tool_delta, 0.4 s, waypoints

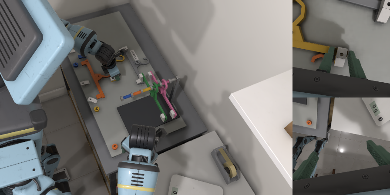R 50 991 335, -1 100 0, 77 1 -64, 110. L -54 1254 872, 23 97 11, 42 0 -91, 31. Base. Camera 2072, 7 86 51, 100 -8 0

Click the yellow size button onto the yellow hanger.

R500500500 L491516464500497487510 B500500500
